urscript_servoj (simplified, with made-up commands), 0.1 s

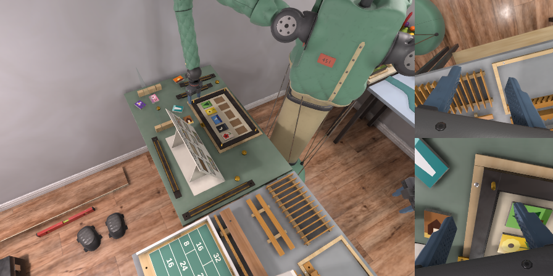R joints 27 106 -105 120 26 -16 -14, 143 -683 84, 9 0 -100, -96 26 -9, 74. L joints 21 77 -33 134 73 -90 -17, 504 409 333, 0 0 -100, 92 39 0, 58. Torso joints 944. Base. Camera 1115 -153 1267, -51 -23 -83, -41 91 1
right: servoj([0.4683, 1.8516, -1.8336, 2.0949, 0.4523, -0.2839, -0.2436])
right: rq_move(83)
left: servoj([0.3587, 1.3447, -0.5705, 2.3303, 1.2800, -1.5724, -0.3044])
left: rq_move(122)
set_torso([0.944])
set_base([0.000, 0.000, 0.0000])

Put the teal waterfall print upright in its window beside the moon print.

right: servoj([0.3343, 1.8309, -1.6578, 2.0435, 0.4980, -0.3710, -0.5319])
left: servoj([0.3578, 1.3470, -0.5699, 2.3321, 1.2808, -1.5706, -0.3036])
